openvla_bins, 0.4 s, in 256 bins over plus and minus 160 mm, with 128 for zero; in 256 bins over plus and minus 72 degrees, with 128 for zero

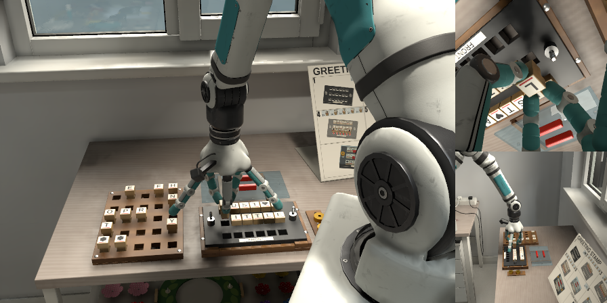R -5 106 919, 0 88 48, -9 -48 87, 24, tips 0 -19 147, 107 -35 135, 12 16 147, -12 16 147, -106 -34 135. Base. Camera 1350, -1 -88 -48

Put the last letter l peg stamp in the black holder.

129 135 132 128 128 128 31 128 128 128 128 128 128 128 128 128 128 128 128 128 128 128 128 128 128
